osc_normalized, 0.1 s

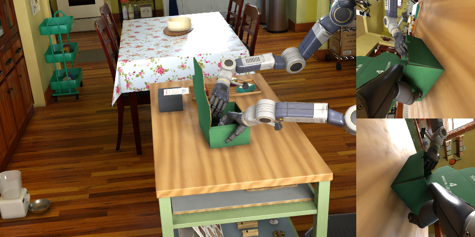R 646 -97 30, 51 21 -83, -9 98 19, 36, tips 15 22 124, 21 72 125, 4 72 125, -13 73 122, -28 75 110. L 619 136 39, 61 -8 -79, -10 98 -17, 15, tips 17 -31 125, 21 -61 126, 4 -61 125, -13 -60 121, -26 -59 109. Base. Camera 778 1797 866, 1 -91 -40, -100 2 -7

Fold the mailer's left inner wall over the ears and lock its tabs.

[-0.003, 0.000, 0.002, 0.000, 0.000, 0.000, 0.25, 0.000, 0.000, 0.000, 0.000, 0.000, 0.000, 0.000, 0.000, 0.000, 0.000, 0.000, 0.000, 0.000, 0.000, 0.000, -0.002, 0.006, -0.030, -0.021, 0.032, -0.008, 1.00, 0.000, 0.000, 0.000, 0.000, 0.000, 0.000, 0.000, 0.000, 0.000, 0.000, 0.000, 0.000, 0.000, 0.000, 0.000, 0.000, 0.000, 0.000]
